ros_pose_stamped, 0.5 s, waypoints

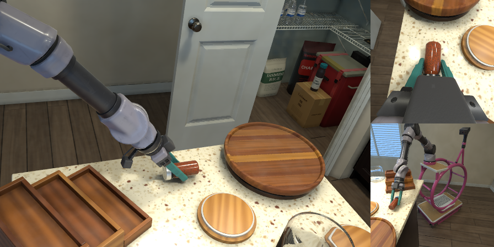R 879 394 26, 45 44 -78, 69 -72 0, 42. Camera 1108 -292 726, -26 76 -59, 90 42 13
pose: {position: {x: 0.8789, y: 0.3935, z: 0.0264}, orientation: {x: -0.874, y: -0.353, z: -0.310, w: 0.126}}
gripper: {position: 0.0418}

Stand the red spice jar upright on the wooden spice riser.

pose: {position: {x: 0.8525, y: 0.3415, z: 0.1109}, orientation: {x: -0.890, y: -0.430, z: -0.147, w: 0.029}}
gripper: {position: 0.0323}
